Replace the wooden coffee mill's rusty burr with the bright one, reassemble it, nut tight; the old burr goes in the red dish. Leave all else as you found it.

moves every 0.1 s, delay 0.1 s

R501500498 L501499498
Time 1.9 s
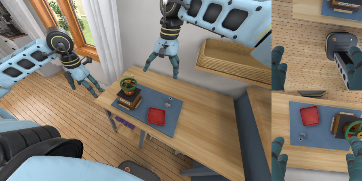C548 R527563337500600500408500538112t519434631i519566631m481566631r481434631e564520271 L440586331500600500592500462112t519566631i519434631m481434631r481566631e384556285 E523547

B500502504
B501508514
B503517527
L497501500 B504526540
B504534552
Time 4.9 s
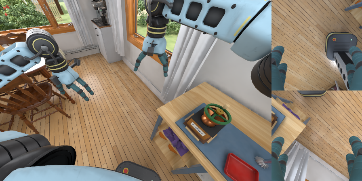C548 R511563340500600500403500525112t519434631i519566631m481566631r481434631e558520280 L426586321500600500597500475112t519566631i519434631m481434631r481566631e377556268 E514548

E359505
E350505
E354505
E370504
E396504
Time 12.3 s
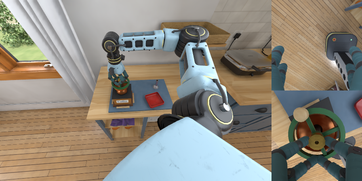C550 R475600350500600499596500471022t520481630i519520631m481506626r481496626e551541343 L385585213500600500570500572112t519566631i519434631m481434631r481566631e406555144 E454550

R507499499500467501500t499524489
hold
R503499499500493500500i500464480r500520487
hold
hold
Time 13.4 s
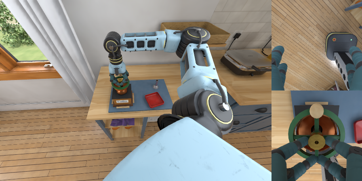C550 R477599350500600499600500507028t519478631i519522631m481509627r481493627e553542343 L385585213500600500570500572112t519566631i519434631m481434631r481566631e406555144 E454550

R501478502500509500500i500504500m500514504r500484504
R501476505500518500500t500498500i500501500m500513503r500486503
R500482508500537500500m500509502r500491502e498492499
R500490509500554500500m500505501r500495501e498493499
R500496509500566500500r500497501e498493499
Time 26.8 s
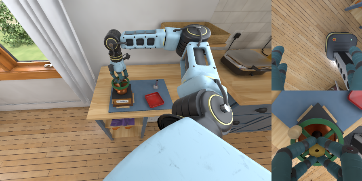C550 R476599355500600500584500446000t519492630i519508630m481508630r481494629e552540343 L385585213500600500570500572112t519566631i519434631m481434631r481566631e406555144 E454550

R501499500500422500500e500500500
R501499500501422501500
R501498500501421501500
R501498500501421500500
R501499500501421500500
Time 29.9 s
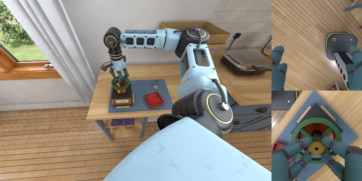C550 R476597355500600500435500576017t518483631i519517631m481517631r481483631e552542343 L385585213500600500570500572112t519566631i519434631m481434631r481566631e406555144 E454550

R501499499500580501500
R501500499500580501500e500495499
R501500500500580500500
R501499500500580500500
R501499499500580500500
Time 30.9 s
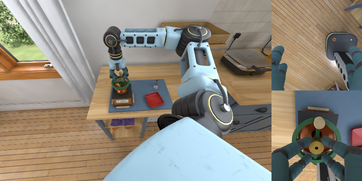C550 R476596355500600500600500505017t518484631i519517631m481516631r481483631e552541343 L385585213500600500570500572112t519566631i519434631m481434631r481566631e406555144 E454550

R501499499499580500500e499494499
R500499499499580500500
R500499500500580500500
R501499500500579500500
R501500500500579500500
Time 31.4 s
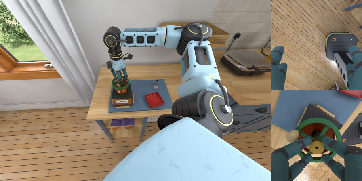C550 R476596355500600500548500412017t518484631i519517631m481516631r481483631e552539343 L385585213500600500570500572112t519566631i519434631m481434631r481566631e406555144 E454550

R501500499499579500500e499495499
R501501499499580500500
R501501499500580500500
R501503499500580500500
R501506500500580500500
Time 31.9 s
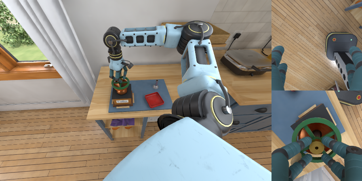C550 R476596355500600500443500418017t518484631i519517631m481516631r481483631e552538342 L385585213500600500570500572112t519566631i519434631m481434631r481566631e406555144 E454550

R501506500500566501500
R501505500500543501500
Re500496499
hold
hold
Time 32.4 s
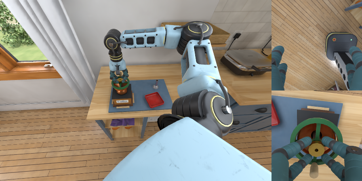C550 R476599355499600500401500485017t518484631i519517631m481516631r481483631e552538342 L385585213500600500570500572112t519566631i519434631m481434631r481566631e406555144 E454550

R501499499
hold
Rt500505500i500495500m500495500r500504500
R501499499499499499500
R501499499499498499500t500505500i500495500r500504500
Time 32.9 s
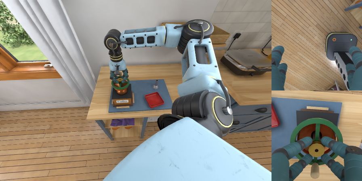C550 R476599355499600500401499486015t518484631i519516631m481516631r481484631e552537342 L385585213500600500570500572112t519566631i519434631m481434631r481566631e406555144 E454550

R501500499499497499500t500505500i500495500m500495500r500504500
R501500499500497500500t500501500i500495500m500495500r500504500
R501500499500497500500t500501499i500499499m500499499r500501499
R501500500500497500500t500505498i500494497m500493497r500507497
R501500500500495500500t500508497i500490495m500489495r500511495
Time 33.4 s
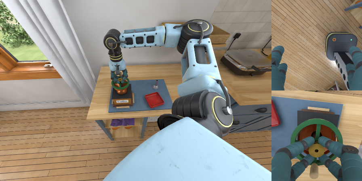C550 R476598355500600499402500482006t518489631i519511631m481511631r481487631e551537342 L385585213500600500570500572112t519566631i519434631m481434631r481566631e406555144 E454550

R501499500500489500500
R501499499500470500500t500507497
R501499499500448501500i500491497m500490496r500509497
R501499499500432501500i500491496m500491496
R501499499500424501500t499506497i500489495m500490495r500510496
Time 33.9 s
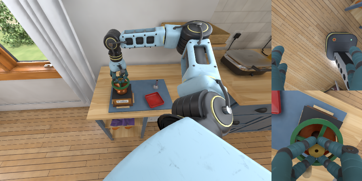C550 R476599355500600499415500447000t519492630i519508630m481508630r481491630e552538342 L385585213500600500570500572112t519566631i519434631m481434631r481566631e406555144 E454550

R501499499500422500500t499507497i500487494m500489495r500512495e498502501
R501499499500421500500t499508496i500486493m500488494r500513494
R501499499500421500500
R501498500500420501500i500487494m500487494
R501498500500420501500e500501500
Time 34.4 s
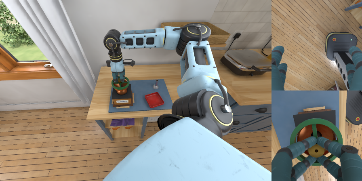C550 R476599355501600499496499400000t519493630i519507630m481507630r481492630e552540343 L385585213500600500570500572112t519566631i519434631m481434631r481566631e406555144 E454550

R501498500500420501500
R501498499501421501500
R501499499501421501500
R501498499500420500500e499502501
R501498499500420500500
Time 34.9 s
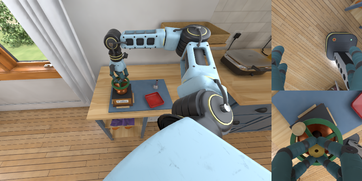C550 R476598355500600500593500462000t519493629i519507630m481507630r481492630e552541343 L385585213500600500570500572112t519566631i519434631m481434631r481566631e406555144 E454550

R501498499500420500500
R501498499500421501500e500500500
R501498499500421501500
R501498499500420501500
R501498499500420500500
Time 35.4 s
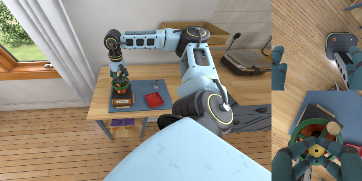C550 R476599355500600500575500566000t519493629i519507630m481507630r481492630e552542343 L385585213500600500570500572112t519566631i519434631m481434631r481566631e406555144 E454550

R501498499500420500500e500500500
R501498499500420500500
R501498499500420501500
R501498499500421501500
R501498499500421500500
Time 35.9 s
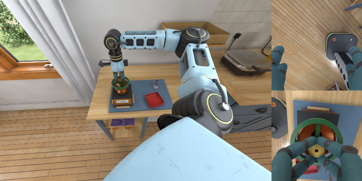C550 R476599355500600500473500596000t519493629i519507630m481507630r481492630e552542343 L385585213500600500570500572112t519566631i519434631m481434631r481566631e406555144 E454550

R501498499500421500500e499499500
R501498499500424500500
R501498499500445500500
R501498499500469500500
hold
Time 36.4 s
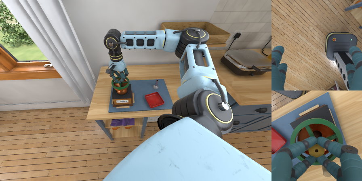C550 R476598355500600500405500532000t519493629i519507630m481507630r481492630e552543343 L385585213500600500570500572112t519566631i519434631m481434631r481566631e406555144 E454550

hold
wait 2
Rt499506498i500489495m500490495r500510495
R501498499500502500500t499500499i500497498m500497498r500503498
Rt499493501i500505501m500506501r500495501
R501499499500503500500t499492501i500508501m500509501r500492501
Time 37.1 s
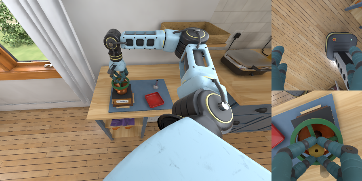C550 R476598355500600500403500526000t519493630i519508630m481507630r481492630e552543343 L385585213500600500570500572112t519566631i519434631m481434631r481566631e406555144 E454550

R501499499500505500500t499492501i500509501m500509501r500492501
R501499499500511500500t500495501i500508501m500507501r500493501
R501497500500531500500t500498500i500503500m500503500r500498500
R501494500500552500500m500500499
R501493500500568500500t500501500i500499500m500499500r500501500
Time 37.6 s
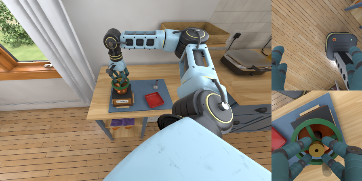C550 R476598355500600500406500535018t518483631i519517631m481517631r481483631e552543343 L385585213500600500570500572112t519566631i519434631m481434631r481566631e406555144 E454550

R501494499500576500500e500494499
R501496499500578500500
R501497499500579500500
R501499499500580500500
R501499500500580500500
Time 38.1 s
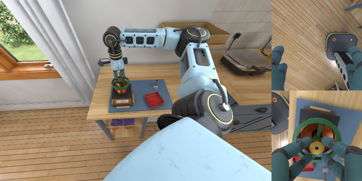C550 R476596355500600500485501599017t518484631i519517631m481517631r481483631e552541343 L385585213500600500570500572112t519566631i519434631m481434631r481566631e406555144 E454550

R501500500500580500500e500495499
R501499500500580500500
R501499499500580500500
R501499499500579499500
R501500499500579499500
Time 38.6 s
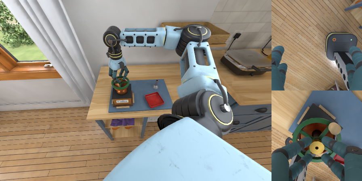C550 R476596355500600499582500557017t518484631i519517631m481516631r481483631e552540343 L385585213500600500570500572112t519566631i519434631m481434631r481566631e406555144 E454550

R501500500500579499500e498497500
R501500500501580500500
R501499499501580500500
R501499499500580500500e499495499
R501499499500580500500
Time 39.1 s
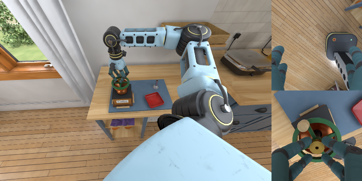C550 R476596355500600500588500452017t518484631i519517631m481516631r481483631e552540343 L385585213500600500570500572112t519566631i519434631m481434631r481566631e406555144 E454550

R501500500500580500500
R501500500500580500500
R501500499500579500500e499495499
R501499499500579500500
R501500499500579500500
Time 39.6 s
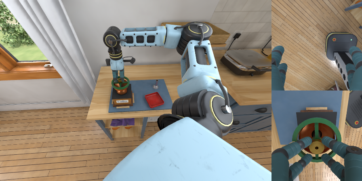C550 R476596355500600500495500400017t518484631i519517631m481516631r481483631e552538342 L385585213500600500570500572112t519566631i519434631m481434631r481566631e406555144 E454550

R501502499499580500500
R501505500499580500500
R501507500500576500500e498498500
R501506500500555500500e498495499
R501503499500531500500e498498500
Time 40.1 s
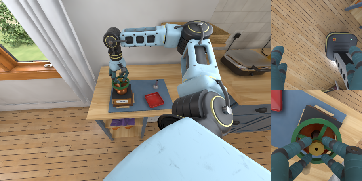C550 R476597355500600500409500460017t518484631i519517631m481516631r481483631e552538342 L385585213500600500570500572112t519566631i519434631m481434631r481566631e406555144 E454550

hold
hold
hold
hold
R501499500500499500500t500505500i500495500m500495500r500505500
R501499500500498500500
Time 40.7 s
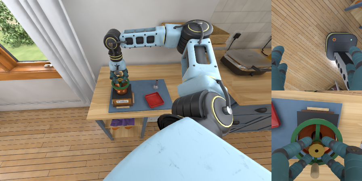C550 R476598355500600500401500486017t518484631i519517631m481516631r481483631e552537342 L385585213500600500570500572112t519566631i519434631m481434631r481566631e406555144 E454550

R501499500501497500500t500505500i500495500m500495500r500505500
R502500500501497500500t500505500i500495500m500494500r500505500
R501500500500497500500t500501500i500495500m500494500r500505500
R501500500500497500500t500499500i500494500m500499500r500505500
R501500500500495500500i500493499m500500499r500506499
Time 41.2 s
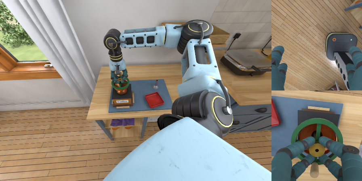C550 R476598355500600500402500482006t518490631i519511632m481511632r481489631e552537342 L385585213500600500570500572112t519566631i519434631m481434631r481566631e406555144 E454550

R501500500500489500500t500503499i500496498m500495498r500504498
R502500500500470500500t500508497i500491495m500488495r500509495
R502500500500448500500t500511496i500485493m500483493r500514493
R501499500500432501500t500511495i500482491m500482492r500516492e500501500
R501499500500424500500
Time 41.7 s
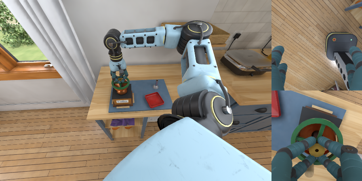C550 R476598355500600500410500455001t519492630i519509631m481508631r481492631e552538343 L385585213500600500570500572112t519566631i519434631m481434631r481566631e406555144 E454550

R502499500500422500500
R502499500500421500500i500484492
R502499500500421500500e499503501
R502499500500420500500
R502499500500420500500
